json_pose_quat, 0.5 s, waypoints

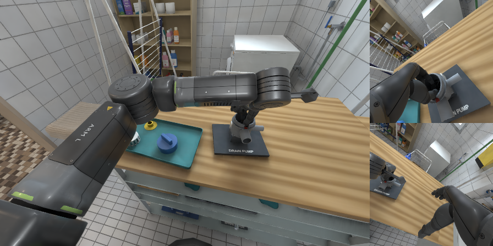R 413 -290 351, 0 0 -100, 100 0 0, 96, tips 15 -12 123, 21 106 124, 4 106 125, -13 107 122, -28 104 102. L 557 -61 114, 3 1 -100, -98 -20 -3, 7, tips 16 -31 124, 16 -60 125, 7 -45 63, -10 -43 56, -22 -41 51. Base. Head 17 36. Camera 147 23 467, 68 24 -70, 29 -96 -4
{"right": {"position": [0.413, -0.290, 0.351], "rotation": [0.001, -0.707, -0.707, 0.000], "gripper": 0.096, "thumb": [0.015, -0.012, 0.123], "index": [0.021, 0.106, 0.124], "middle": [0.004, 0.106, 0.125], "ring": [-0.013, 0.107, 0.122], "little": [-0.028, 0.104, 0.102]}, "left": {"position": [0.557, -0.061, 0.114], "rotation": [0.011, -0.775, 0.631, -0.007], "gripper": 0.007, "thumb": [0.016, -0.031, 0.124], "index": [0.016, -0.060, 0.125], "middle": [0.007, -0.045, 0.063], "ring": [-0.010, -0.043, 0.056], "little": [-0.022, -0.041, 0.051]}, "base": [0.000, 0.000, 0.000], "head": [0.296, 0.635]}

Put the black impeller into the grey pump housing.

{"left": {"position": [0.544, -0.055, 0.145], "rotation": [0.010, -0.675, 0.737, 0.018], "gripper": 0.045, "thumb": [0.015, -0.008, 0.124], "index": [0.015, -0.088, 0.124], "middle": [0.006, -0.044, 0.073], "ring": [-0.010, -0.041, 0.064], "little": [-0.021, -0.040, 0.057]}}
